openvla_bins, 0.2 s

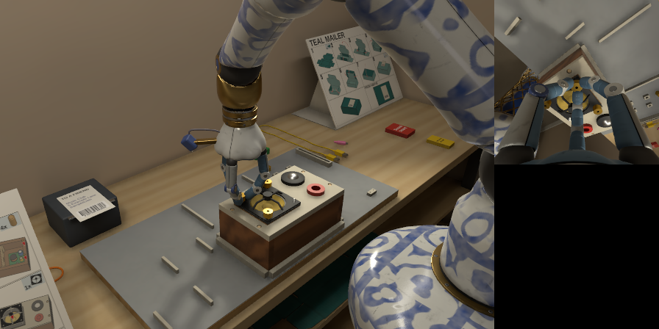R -11 55 815, 1 87 49, 38 -45 81, 11, tips 0 -14 147, 13 6 147, -10 8 146. Base. Camera 584, 0 -87 -49

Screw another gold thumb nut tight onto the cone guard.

128 127 128 129 198 167 0 128 128 128 129 129 128 126 128 129 128 128 128
